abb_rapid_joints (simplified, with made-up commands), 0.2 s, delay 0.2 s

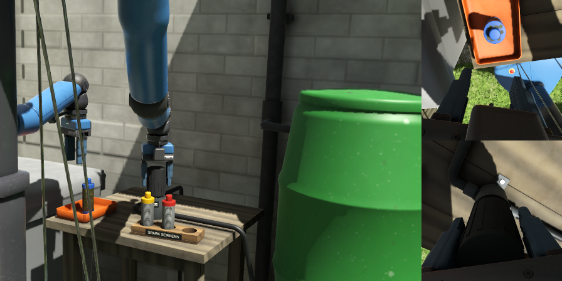R joints -21 34 51 0 -85 167, 589 -15 914, 0 0 -100, 57 -82 0, 67. L joints -2 7 106 0 -112 -23, 468 201 987, 1 0 -100, -42 -91 0, 52. Torso joints 815. Base. Camera -794 -678 1297, 93 33 -16, 34 -94 4
T_ROB_R: MoveAbsJ [-21.4,34.1,51.3,0.1,-85.5,166.7], v10, fine, tool0;
T_ROB_R: g_MoveTo 67.3;
T_ROB_L: MoveAbsJ [-2.1,6.8,105.6,-0.1,-112.1,-22.5], v10, fine, tool0;
T_ROB_L: g_MoveTo 52.4;
Set_torso [815.4];
Set_base [0.0,0.0,0.0];

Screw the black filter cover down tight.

T_ROB_R: MoveAbsJ [-21.5,33.0,53.2,0.1,-86.3,131.3], v40, fine, tool0;
T_ROB_R: g_MoveTo 66.8;
T_ROB_L: MoveAbsJ [-2.1,6.8,105.5,-0.1,-112.0,-22.6], v10, fine, tool0;
Set_base [0.1,0.0,0.0];
